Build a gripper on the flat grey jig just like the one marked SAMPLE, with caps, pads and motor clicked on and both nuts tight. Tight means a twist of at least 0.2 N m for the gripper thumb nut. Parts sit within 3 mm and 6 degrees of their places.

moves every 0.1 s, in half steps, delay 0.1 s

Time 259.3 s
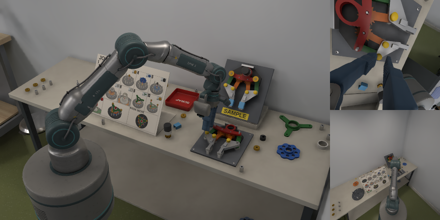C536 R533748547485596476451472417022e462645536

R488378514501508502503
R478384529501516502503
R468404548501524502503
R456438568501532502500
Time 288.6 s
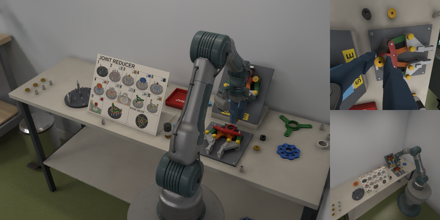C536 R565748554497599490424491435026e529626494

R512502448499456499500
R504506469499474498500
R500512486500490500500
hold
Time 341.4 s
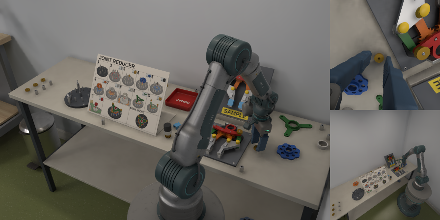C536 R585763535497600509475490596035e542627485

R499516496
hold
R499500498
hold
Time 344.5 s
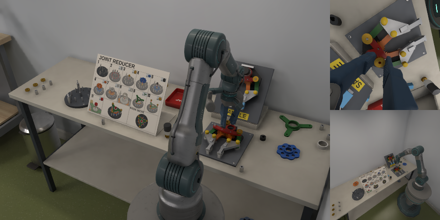C536 R552748552492600497405491472025e525622489

R458500523500438500500
R463502520500448500500
R471502512502460501500
R482506506502476501500
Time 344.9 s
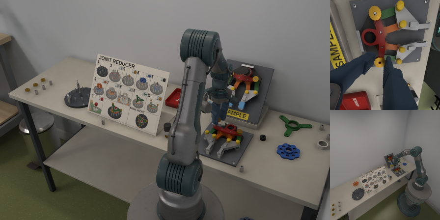C536 R544749557494600494423491436025e521623493

R492510500
R499508499500498500500
hold
hold
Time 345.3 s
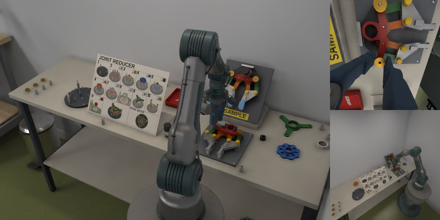C536 R542751558494600494429491430025e520624494

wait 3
R503496497
hold
hold
R500498497
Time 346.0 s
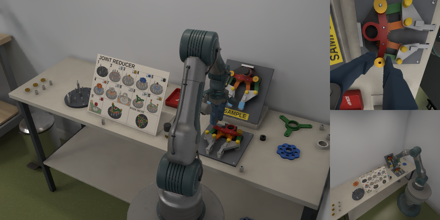C536 R543750558494600494429491430025e521624494

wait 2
R499502496
R499506496
R499508496
R500506497
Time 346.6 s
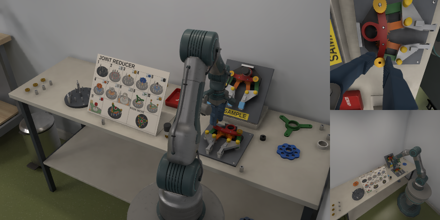C536 R543751557494600494429491430025e521624495

R500506497
R500508497
R499508499
R499508499
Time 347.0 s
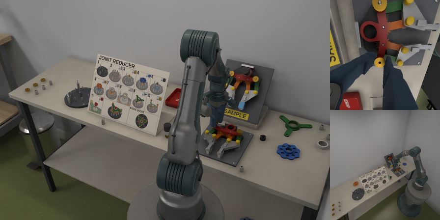C536 R543754557494600494429491430025e521625496

R500506497
R500506497
R500498497
hold
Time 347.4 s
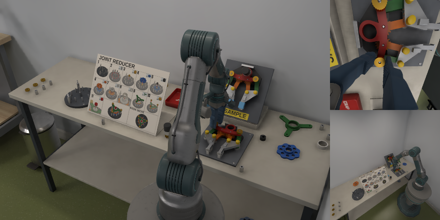C536 R543755557494600494429492431025e521625496

hold
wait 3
R496498501500544500500
R492498506500590500500
R493498509500612500500
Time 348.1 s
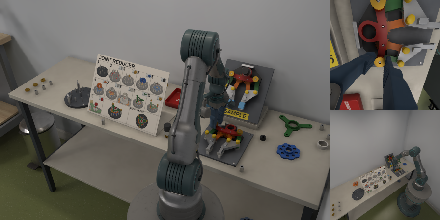C536 R542755558494600495422492438025e521625496

R495498511500612500500
R497498512502614501500
R499498512502614500500
R504498512502614500500
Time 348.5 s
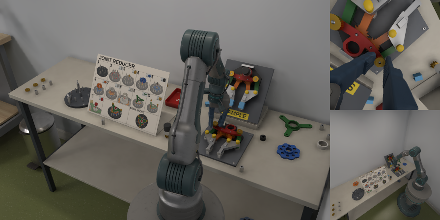C536 R542755560492600501403492524025e521625495

R506498511500612500500
R508498509502614499500
R510496508501614499500
R511496505501614498500
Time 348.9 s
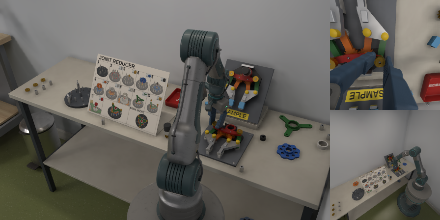C536 R543755562495600505442493581025e521625495

R512496503501614498500
R512496501500614498500
R512496498502614500500
R511496494502612500500
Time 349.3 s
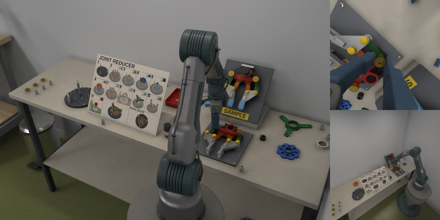C536 R546755563502600505529494596025e520625495

R510496492502614499500
R508496490501614497500
R507496490500608497500
R504496491501584498500
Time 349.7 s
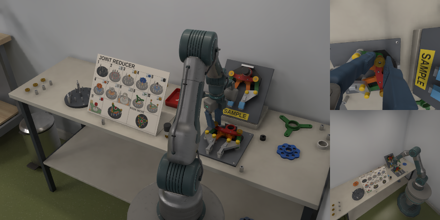C536 R548755562506600503584494554025e520625495

R500496494501556498500
R501496494500542498500
R501496494500538498500
R501496494500538500500
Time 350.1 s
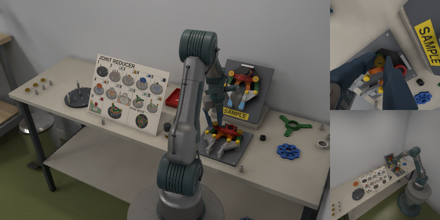C536 R548755560507600499600493506025e520625496

R500496494500534500510
R500496496500522500506
hold
hold
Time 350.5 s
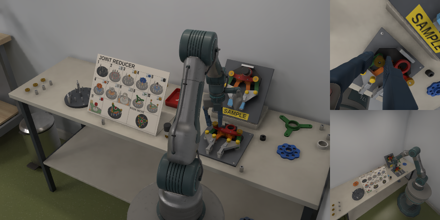C536 R548755560506600498599493486035e520625496

hold
hold
hold
hold
R501498504501454496500
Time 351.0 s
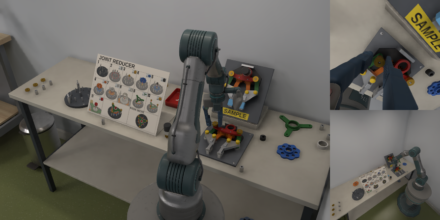C536 R548755560506600497599493486031e520625496

R501498510501406496500
R498496512502382496500
R494496511502382498500
R490498509502382501500
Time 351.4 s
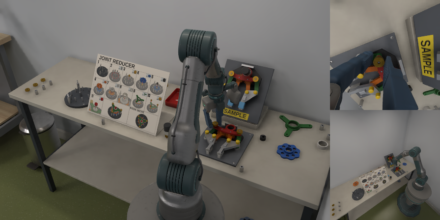C536 R548755562509600503588491547031e520625495

R489498509499382502500
R487498507500380500500
R485498502501380502500
R484498497501382502500
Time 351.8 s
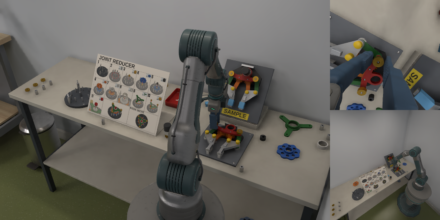C536 R546755564503600508523491597031e520624495

R483498496500382502500
R485498493500380500500
R487498488500380500500
R490498485499382502500
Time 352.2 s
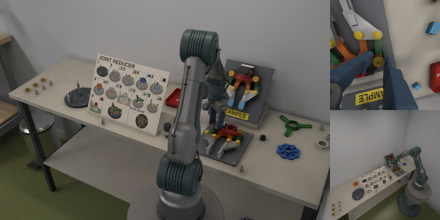C536 R542755563495600507442491581031e521624495

R491498484499382501500
R493498483498382501500
R496498482500380500500
R500498482500380502500
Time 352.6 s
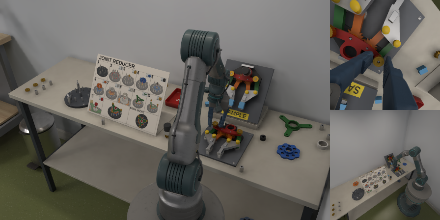C536 R541755560491600500401491511031e521625496

R504498480500382502500
R508498483498382500500
R509498484498382499500
R511498488500382500500
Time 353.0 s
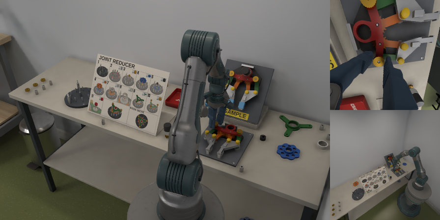C536 R542755557493599493427490433031e521626497

R515498490500382500500
R517498493500382500500
R518498497500382500500
R516498501500382500500
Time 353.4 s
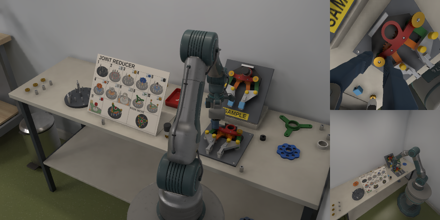C536 R545755556499599490502490401031e521626497

R514498504500380498500
R512498508501380498500
R508498510500390500500
R506498508500430500500
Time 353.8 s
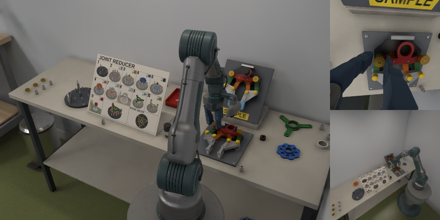C536 R548755557507600493576490436031e520626497

R501498504500472500469
hold
hold
hold
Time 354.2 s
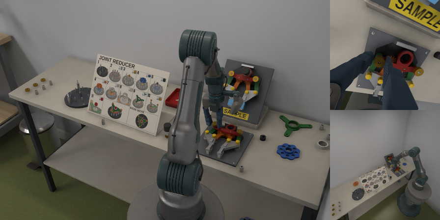C536 R548756558508600494588490454027e520625497

hold
hold
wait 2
R495498494502550499500
R490498489502600499500
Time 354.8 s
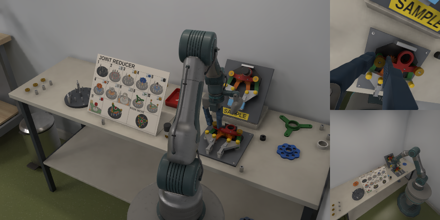C536 R548756558508600494582490444026e520625497

R486498490500626500500
R486498492500628500500
R484498495500628500500
R484498499500626500500
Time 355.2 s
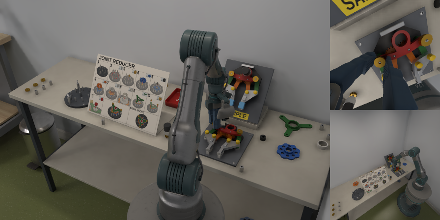C536 R546756556502600490520490402026e520626498

R484498503500626500500
R485498506500626500500
R486498509501626502500
R488498510501626502500
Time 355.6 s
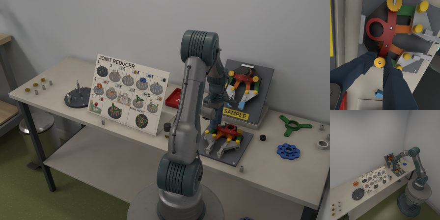C536 R543756557494599492437490423026e521626498

R492498511501626501500
R494498513502626501500
R497498514502626501500
R501498514500624500500
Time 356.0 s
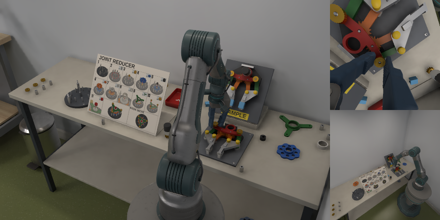C536 R541756560491600499400491501026e522626497

R503498512500624500500
R508498510502624499500
R510498508502624499500
R511496506503624500500
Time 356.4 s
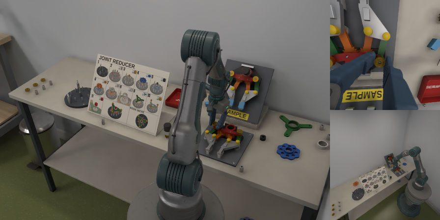C536 R543756563495600506447492584026e521625495

R512496503503624499500
R513496500503624499500
R512496498502624498500
R512496495502626500500
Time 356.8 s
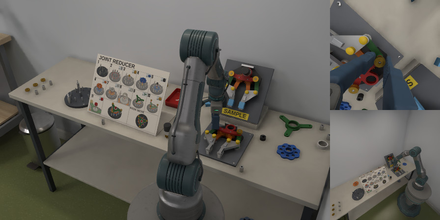C536 R546756563502600508521492597025e520624495

R510496491502626499500
R509496488502624499500
R506496486500624497500
R503496485499616497510
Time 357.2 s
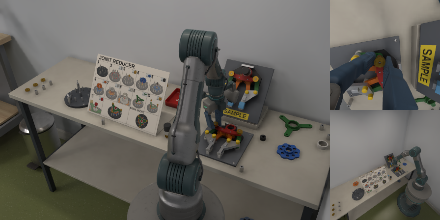C536 R548756561508600504589492545026e520624495

R500496489501576498506
hold
R498498496500506500500
hold
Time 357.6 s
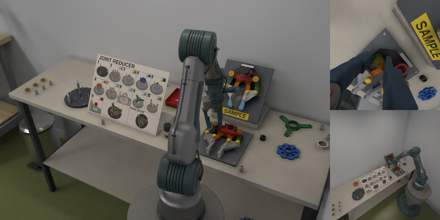C536 R549756560510600500600490502032e519625496

hold
R498498502500452500500
R498498510498406500500
R494496513500382500500
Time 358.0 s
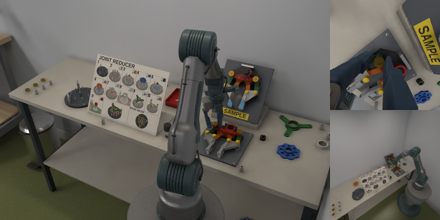C536 R548756561509600502597491522032e520625496

R492496512500382500500
R490496508500382500500
R486498506500384500500
R485498503501384502500
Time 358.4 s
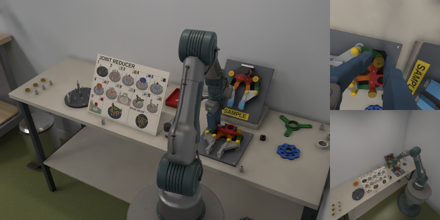C536 R546756564504600508540491591032e520624495

R485498500501384502500
R485496495500382502500
R484498494500382500500
R486496491500384500500
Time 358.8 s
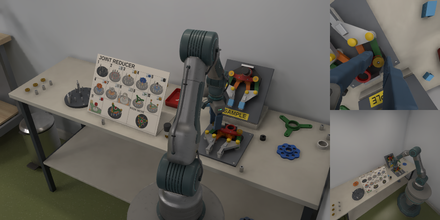C536 R543755564497600508469491595032e521624495

R488498488499384502500
R491498486499384502500
R492498483499384501500
R495496480498382501500
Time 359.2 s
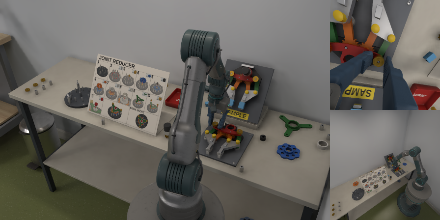C536 R541755562491600503409491541032e521625496

R498498482500382500500
R502498482500384500500
R506498483500384500500
R509496484500384500500
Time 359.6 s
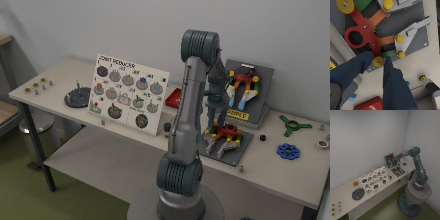C536 R541755558491600496409490460032e521626497

R511498485497384501500
R512498489497384500500
R514498492500384500500
R515496495500384500500
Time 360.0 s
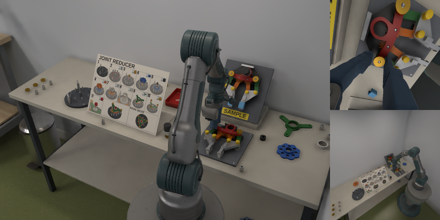C536 R543755556497599490468489406032e521626498

R516496497500384500500
R516496502500384500500
R515498505500384500500
R512498507500384500500
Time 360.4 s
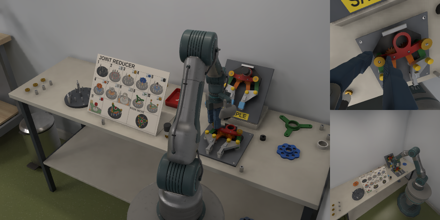C536 R547755556504599491548490413032e520626497

R509498509500392500500
R504496507501430499500
R499496503502472499468
hold
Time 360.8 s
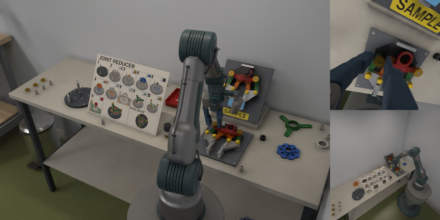C536 R548755558509599495590490458032e520625497

hold
hold
hold
hold
R495498494500548500500
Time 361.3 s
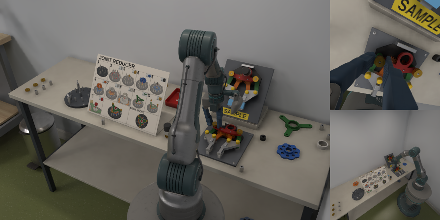C536 R548755558509599495590490458026e520625497

R491498491500594500500
R488498488500616500500
R486498491501618499500
R485498494501620498500
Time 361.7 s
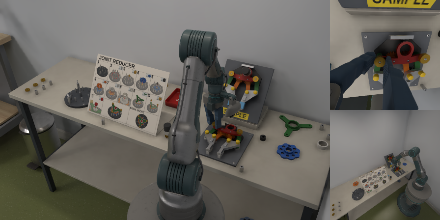C536 R547755557505599491558490419026e520626497

R484498497500618500500
R484498501502618502500
R484498502502618502500
R487498505500618500500
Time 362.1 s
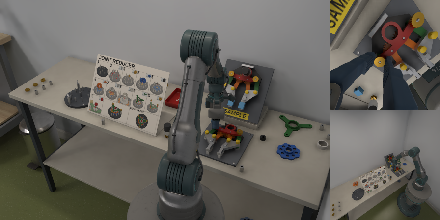C536 R544755556498599490480490403026e521626498

R488498507500618500500
R490498510500618500500
R492498512501616501500
R495498513502616501500
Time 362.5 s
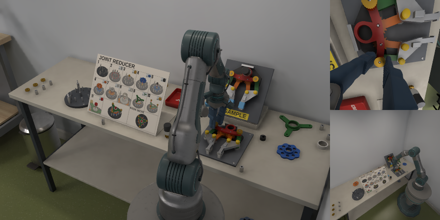C536 R542755558492599494414490450026e522626497

R498498512502616501500
R501498512502616500500
R503498512502616500500
R505498511500616500500
